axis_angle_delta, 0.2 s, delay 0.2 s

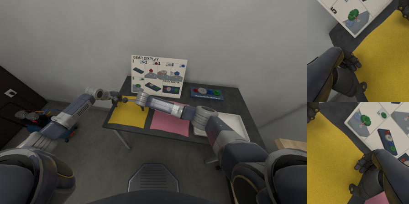R 534 75 50, -6 1 -100, 100 1 -6, 36, tips 15 22 124, 21 72 125, 4 72 125, -13 73 121, -28 75 109. L 567 267 50, -6 1 -100, -94 33 6, 36, tips 15 -21 125, 21 -73 125, 4 -72 125, -12 -73 122, -28 -75 109. Base. Head 0 53. Camera 109 2 668, 60 0 -80, 0 -100 0

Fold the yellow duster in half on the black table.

right position: 0.0 0.0 -1.3; rotation: -0.05 0.86 0.51 1.0; thumb: 0.0 -0.1 0.0; index: 0.0 -0.1 0.0; middle: 0.0 0.0 0.0; ring: 0.0 0.0 0.0; little: 0.0 0.0 0.0
left position: -0.2 0.0 -1.3; rotation: 0.18 0.71 0.68 1.1; gripper: 3.6; thumb: 0.0 0.0 0.0; index: 0.0 0.0 0.0; middle: 0.0 0.0 0.0; ring: 0.0 0.0 0.0; little: 0.0 0.0 0.0
base: 0.0 0.0 0.0
